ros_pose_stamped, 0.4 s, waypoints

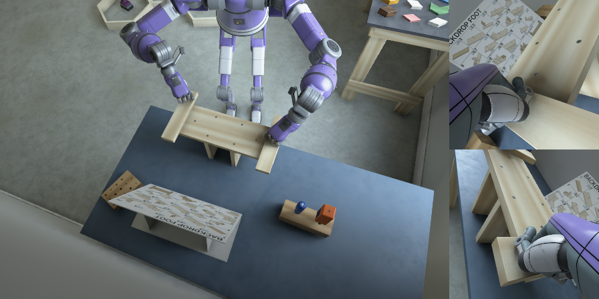R 504 -182 180, 4 1 -100, 82 57 4, 0, tips 37 79 82, 20 42 64, 6 38 62, -10 38 59. L 662 198 178, 3 -1 -100, -64 76 -3, 0, tips 37 -81 83, 21 -43 64, 5 -40 63, -10 -38 59. Base. Camera 1165 132 1194, -40 -11 -91, -11 99 -8
right_pose: {position: {x: 0.5037, y: -0.1821, z: 0.1798}, orientation: {x: 0.463, y: 0.886, z: 0.013, w: 0.016}}
right_gripper: {position: 0.0000}
right_thumb: {thumb_x: 0.0369, thumb_y: 0.0793, thumb_z: 0.0818}
right_index: {index_x: 0.0202, index_y: 0.0418, index_z: 0.0636}
right_middle: {middle_x: 0.0059, middle_y: 0.0385, middle_z: 0.0620}
right_ring: {ring_x: -0.0104, ring_y: 0.0380, ring_z: 0.0587}
left_pose: {position: {x: 0.6624, y: 0.1984, z: 0.1782}, orientation: {x: -0.343, y: 0.939, z: -0.010, w: 0.011}}
left_gripper: {position: 0.0000}
left_thumb: {thumb_x: 0.0372, thumb_y: -0.0806, thumb_z: 0.0829}
left_index: {index_x: 0.0205, index_y: -0.0427, index_z: 0.0636}
left_middle: {middle_x: 0.0051, middle_y: -0.0402, middle_z: 0.0633}
left_ring: {ring_x: -0.0101, ring_y: -0.0377, ring_z: 0.0590}
base: {forward: 0.0000, left: 0.0000, turn_left: 0.000}

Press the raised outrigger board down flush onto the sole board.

right_pose: {position: {x: 0.5070, y: -0.1850, z: 0.1803}, orientation: {x: 0.461, y: 0.887, z: -0.003, w: -0.001}}
right_thumb: {thumb_x: 0.0359, thumb_y: 0.0851, thumb_z: 0.0835}
right_index: {index_x: 0.0204, index_y: 0.0421, index_z: 0.0638}
right_middle: {middle_x: 0.0059, middle_y: 0.0398, middle_z: 0.0634}
right_ring: {ring_x: -0.0104, ring_y: 0.0380, ring_z: 0.0586}
left_pose: {position: {x: 0.6615, y: 0.1996, z: 0.1774}, orientation: {x: -0.342, y: 0.940, z: 0.001, w: 0.002}}
left_thumb: {thumb_x: 0.0371, thumb_y: -0.0825, thumb_z: 0.0830}
left_index: {index_x: 0.0206, index_y: -0.0423, index_z: 0.0637}
left_middle: {middle_x: 0.0050, middle_y: -0.0404, middle_z: 0.0636}
left_ring: {ring_x: -0.0100, ring_y: -0.0378, ring_z: 0.0591}
base: {forward: 0.0001, left: 0.0000, turn_left: 0.000}
